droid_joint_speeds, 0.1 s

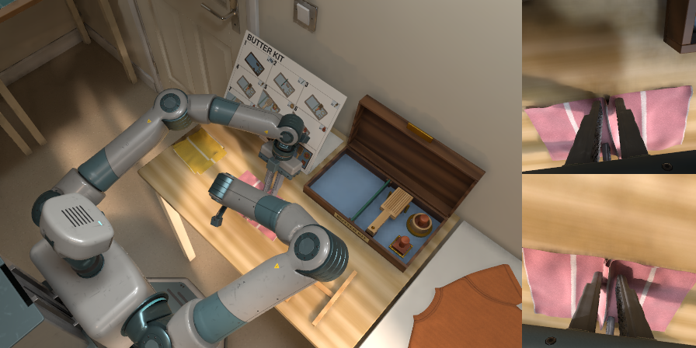R joints 126 25 -114 130 -89 67 100, 500 -76 17, 33 1 -95, -4 100 0, 20. L joints 104 1 -99 66 -56 95 -114, 590 -73 16, -32 -1 -95, 4 -100 0, 19. Torso joints 452. Base. Camera 98 -557 1259, 36 38 -85, 71 -71 -2

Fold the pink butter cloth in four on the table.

[0.00, 0.00, 0.00, 0.00, 0.00, 0.00, 0.00, 0.86, 0.00, 0.01, 0.00, 0.01, 0.00, -0.01, 0.01, 0.87, 0.000, 0.000, 0.000, 0.00]
